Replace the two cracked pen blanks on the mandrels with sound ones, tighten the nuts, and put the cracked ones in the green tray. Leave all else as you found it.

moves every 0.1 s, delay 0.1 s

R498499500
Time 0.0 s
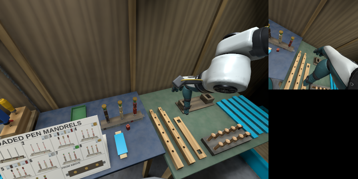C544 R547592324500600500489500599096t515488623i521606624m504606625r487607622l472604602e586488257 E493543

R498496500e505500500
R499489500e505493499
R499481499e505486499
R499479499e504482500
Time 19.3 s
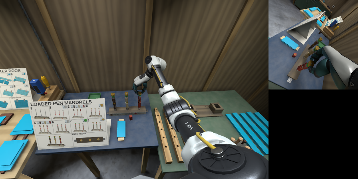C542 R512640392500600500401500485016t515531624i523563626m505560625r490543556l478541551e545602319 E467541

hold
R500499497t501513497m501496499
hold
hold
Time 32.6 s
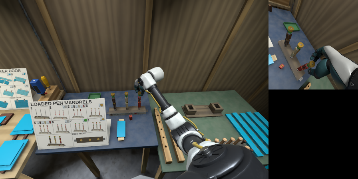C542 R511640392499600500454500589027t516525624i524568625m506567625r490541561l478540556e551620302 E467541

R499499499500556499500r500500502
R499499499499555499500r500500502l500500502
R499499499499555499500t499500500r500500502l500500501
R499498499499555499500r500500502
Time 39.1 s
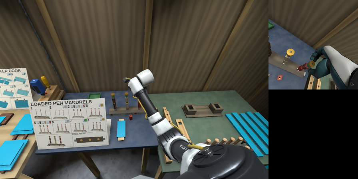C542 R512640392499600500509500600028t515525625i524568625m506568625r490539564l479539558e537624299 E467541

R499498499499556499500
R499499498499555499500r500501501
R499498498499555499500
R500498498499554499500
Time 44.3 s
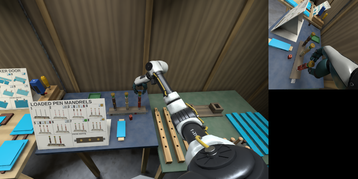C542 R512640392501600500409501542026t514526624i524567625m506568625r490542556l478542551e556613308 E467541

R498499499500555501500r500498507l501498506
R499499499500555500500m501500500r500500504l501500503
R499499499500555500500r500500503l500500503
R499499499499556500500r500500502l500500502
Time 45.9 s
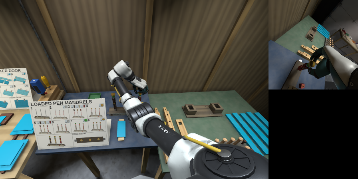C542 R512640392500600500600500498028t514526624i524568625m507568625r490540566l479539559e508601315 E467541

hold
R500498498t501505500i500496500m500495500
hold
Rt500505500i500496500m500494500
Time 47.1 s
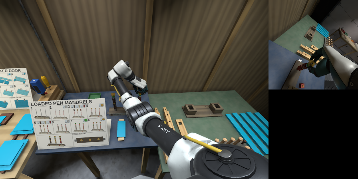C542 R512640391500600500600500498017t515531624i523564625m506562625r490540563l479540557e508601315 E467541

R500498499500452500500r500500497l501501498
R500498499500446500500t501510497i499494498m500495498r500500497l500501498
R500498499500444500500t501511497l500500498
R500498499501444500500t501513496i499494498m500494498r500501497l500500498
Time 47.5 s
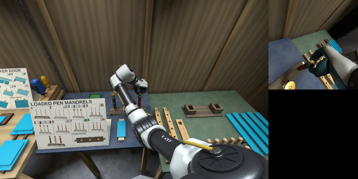C542 R512640392500600499585501553017t515531624i524564625m506562625r490540560l479541554e515615306 E467541

R500498499501443500500l500501498
R500498499501443500500
R500498499501443500500r499501499l500501499
R499498499500444500500
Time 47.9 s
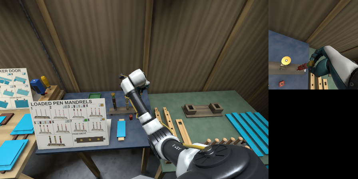C542 R512640392500600500524500597016t515531624i524563625m506561625r490541557l478541552e532624299 E467541

R499498499500443500500
R499498499500444501500t500513496r500502499
R499498498499445501500
R499498498499445501500
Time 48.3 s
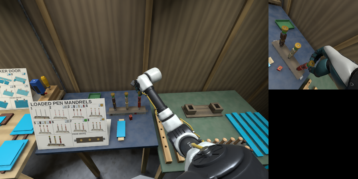C542 R511640392501600501450500586016t515531624i524564625m506561625r490542556l478542551e551620302 E467541

R499498498499445501500
R499498499500445501500
R499498498500448501500
R499498498500454500500
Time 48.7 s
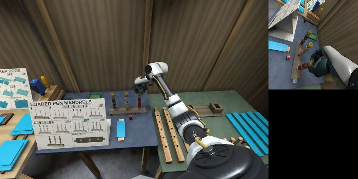C542 R511640392501600500404501529016t515532624i524564625m506562625r490543556l478542551e553609312 E467541

R499498498500458500500
R499498497500468500500
R499498497500483500500
hold
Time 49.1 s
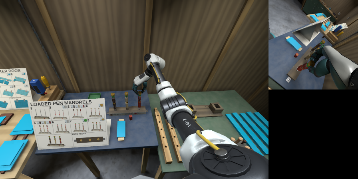C542 R511640392499600500404499473016t515531624i524563625m506561625r490543556l478542551e540597323 E467541

hold
R499498497500506499500t500510498i499496499m500496499
R499498497500514499500t500503499i500499499m500499499
R500498498500527499500t500499500i500501500m500501500
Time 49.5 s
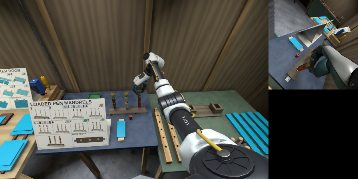C542 R511640391500600500404500472017t515530624i524563625m506561625r490543556l478542551e541598322 E467541

R500498498500539500500t501498500i500504500m500503500
R500499497500547500500t501497500i500505500m500504500
R500499497500552500500i500502500
R500498498500554501500m500502500
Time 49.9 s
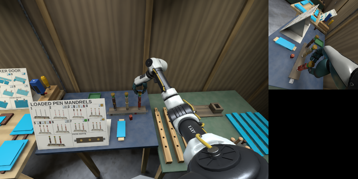C542 R511640391501600500401501517023t515527624i524566625m506564625r490543556l478542551e551607314 E467541

R499498499501555501500
R498499499501555500500m500501500
R498499499500555500500i500501500m500502500r500499502l500500503
R499498499500555500500t500499500r500498506l501498505
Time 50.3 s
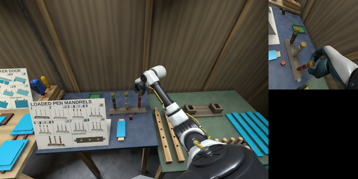C542 R511640392500600500439500579025t515526624i524567625m506566625r490543556l478542551e554618303 E467541

R500498499500556499500r500498504l501497504
R500499499500555499500i500501501m501501500r500499506l500498504
R499499499499555499500r500499505l500499504
R499499499499555499500l500500503
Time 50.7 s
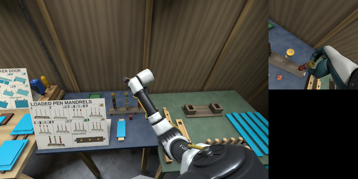C542 R512640392498600500518500598028t515526624i524568625m506568625r490541563l478539557e532624299 E467541

R499498499499555499500r500500502
R499498498499556498500r500500501
R500498498499555498500
R500498498499554499500
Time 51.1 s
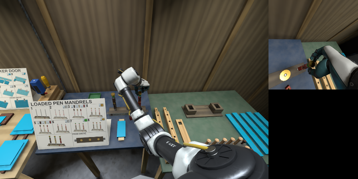C542 R512640392498600500574501567028t515525624i524568626m507568625r490540566l478539559e519619303 E467541

R500498498499552499500
R500496498500543499500
R500496498500524499500
hold
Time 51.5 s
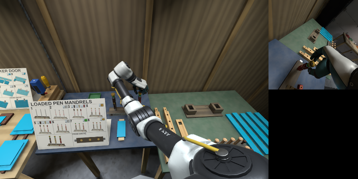C542 R512640392500600500600500499028t515525624i524568626m507568625r490540566l478539559e508601315 E467541

hold
hold
Rt500505500i500494500m500495500
hold
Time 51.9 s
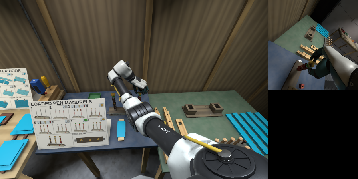C542 R512640392500600500600500497028t515525624i524568626m507568625r490540566l478539559e508601315 E467541

Rt500505500i500493499m500495500
Rt500499500i500493500m500495500
Ri500498500m500495500
Rt501504499i499498499m500499499
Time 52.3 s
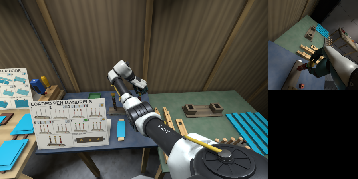C542 R512640392500600500600500497019t514527625i525562626m507562626r490540566l478539559e508601315 E467541

Rt502512497i499497498m499499498r500500499l501500499
Rt502517496i499494498m499496498r500500497l501500497
R499498498500498500500t502516496i499493498m500495498
R500498499500483500500i498492497m500494498r500500497l501500497
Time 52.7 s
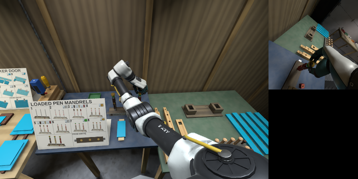C542 R512640392500600500600500497017t514530624i524562626m506562625r490540564l479539558e508601315 E467541

R500498499500466500500t501509498i498493498m500496499r500500497
R500498499501453501500l500500498
R500498499501447500500t501511497m500496498r500500497l500500498
R500499498501444500500t501510497l500500498
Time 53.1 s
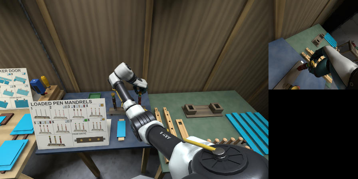C542 R512640392499600500594501535017t515530624i523562626m506562625r490540561l479539555e512611309 E467541

R500498498501443500500t501511497r500501497l500501498
R500498499500443500500t501513496i499492497
R499498499500443500500t501514496i499491497m500495498l500501499
R499498499501443500500r499501499l500501499
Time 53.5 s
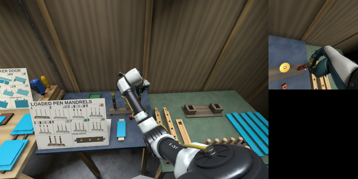C542 R512640392499600500543500590017t515530624i523562626m506561625r490541558l479540552e527623300 E467541

R499498498501443500500
R499498498500443500500r500501499l500501499
R499498498500443500500
R499498498499445501500
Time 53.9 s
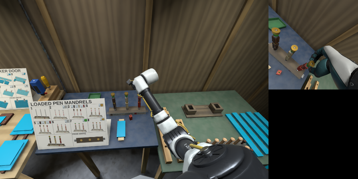C542 R511640392501600500458500591017t514530624i524562625m506562625r490542556l478541551e551620302 E467541

R499498498499445501500r500501499
R499498498499446501500
R500498498500446501500
R500498498500448501500
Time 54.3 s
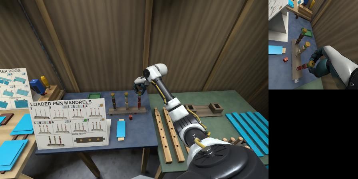C542 R511640392501600500411501546017t514530624i524562625m506562625r490543556l478542551e555612309 E467541

R499498498500453501500
R500498498500459500500
R499498497500468500500
R499498497500483500500
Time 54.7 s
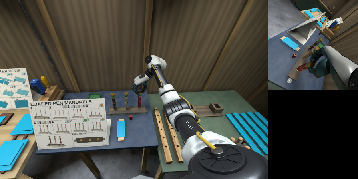C542 R511640392499600500401499483016t514530624i524562625m506561625r490543556l478542551e543600321 E467541

Rt501512497i499492498m500496499
Rt501514496
R500498497501500499500
hold
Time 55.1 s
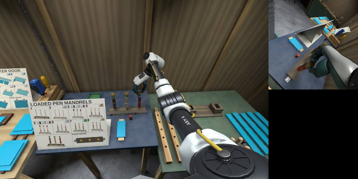C542 R511640391499600500405499469017t514530624i524561626m506561625r490543556l478542551e539595324 E467541

Rm500495498
R500498498500501500500t502511497i499494498m500496498
R500498498500506500500t500504499i500498499m500499499
R500498498500514500500t500499500i500501500m500501500
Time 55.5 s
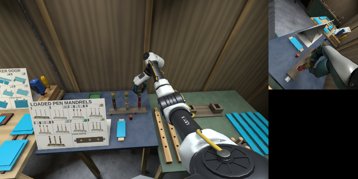C542 R511640391500600500405500468017t514530624i524561626m507561625r490543556l478542551e539595324 E467541

R500498498500527499500t500497500i500503500m500503500
R501498498500537500500t500496500i500505500m500505500
R500499497500545500500t501496500i499507500m500506500r500500503l500499504
R500499498500550500500t501499500i499504500m500504500r500499503l500499503
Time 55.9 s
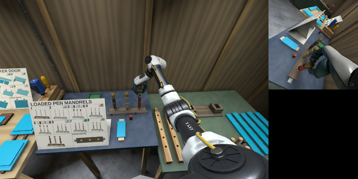C542 R512640392500600500400500500023t513526624i524564626m507565625r490543556l478542551e548604318 E467541

R499498498500553501500r500498507l501498506
R498498499501554501500t501501500r500499504l500499503
R498498498501553500500r500500504l500500503
R498499499500554500500r500500502l500500502
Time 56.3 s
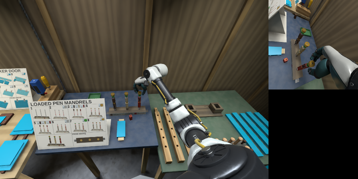C542 R511640392500600500429500571028t514525624i523569626m507569625r490541562l478540557e555617304 E467541

R499499499500554500500r500500502
R499499499500554500500r500500502
R500498499499554499500l501500501
R500498499499554499500r500499501
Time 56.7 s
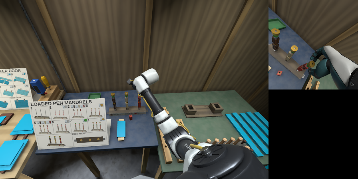C542 R511640392499600500486499599028t515525624i523569626m507569625r490541565l478539558e543623299 E467541

R499499499499554499500r500499501
R499500499499554499500
R499499499499554499500
R499498498499553499500
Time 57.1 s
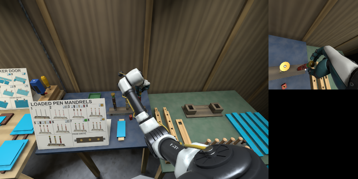C542 R512640392498600500556501583028t515525624i523569626m507569625r490540566l479539559e524622301 E467541

R499497498499542499500
R499497498499521499500
hold
hold
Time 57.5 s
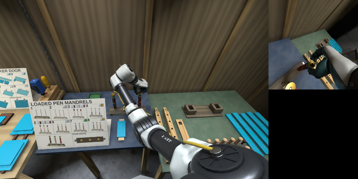C542 R512640392499600500591500542028t515525624i523569626m507569625r490540566l479540559e514613307 E467541

R500498498500500500500
Rt500501500i500498500
Rt500505500i500494500m500496500
hold
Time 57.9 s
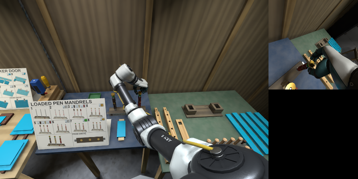C542 R512640392499600500591500541028t515525624i523568626m507569625r490540566l479540559e513613307 E467541

Rt500505500i500494500m500496500
R500498498t500499500m500496501
Ri500499500m500496501
Rm500495500
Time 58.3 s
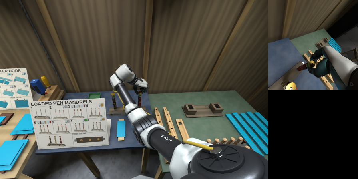C542 R512640392499600500591500541020t515528625i524563626m507563626r490540566l479540559e513613307 E467541

Rt500503499i500496499m500498499
Rt501508498i499494498m500497498r500500499l500500499
Rt501512497i499492498m499495497r500500497l500500497
hold
R499498498500487500500t501510498r500500497l501500497
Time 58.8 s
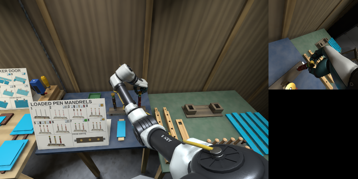C542 R512640392500600500591500541017t515529624i524562626m506561625r491540564l479540557e513613307 E467541

R499498498500467500500r500500497
R500498498500451500500l500500498
R500498498501445500500t501511497i498491497m500495498r500500497l500500498
R500499498501444500500t501512497i498490497m500494498l500500498
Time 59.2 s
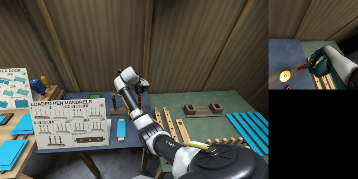C542 R512640392500600500555501583017t515530624i524562626m506561625r491540560l479540554e523622301 E467541

R499499498501444500500t501513496r499500497l500501498
R499498498500444500500r499501498l500501498
R499498498500445500500
R499499498500444501500r500501499l500501499
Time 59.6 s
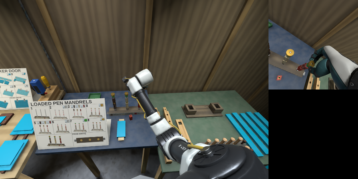C542 R511640392501600500482500598016t515530624i524562626m506561625r490540557l479541552e543623300 E467541

R499499498500445501500
R499498498499445501500
R500498498499446501500r500502499
R500498498500446501500
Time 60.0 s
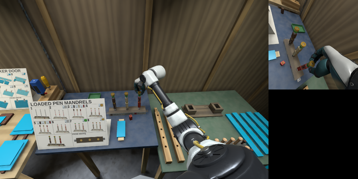C542 R511640392501600500426501567016t514530624i524562626m506561625r490541557l478541551e554617304 E467541

R500497498500447501500
R500496498500450500500
R500496499500454500500
R500496499500458500500
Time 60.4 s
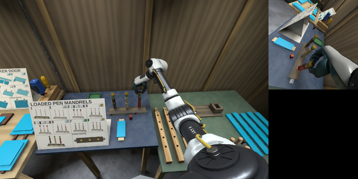C542 R511639392500600500400500496016t514530624i524562626m506561625r490543556l478541551e547603318 E467541

R499495498500469500500
R499495497500484500500
hold
Rt501509498i499492497m500497499
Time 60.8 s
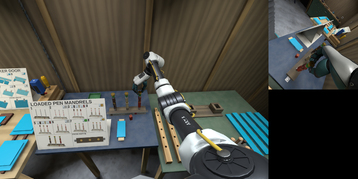C542 R511639391500600500405500468016t514530624i524562626m506561625r490543556l478541551e539595324 E467541

hold
R500496498
R500489498i498493498
R501484494
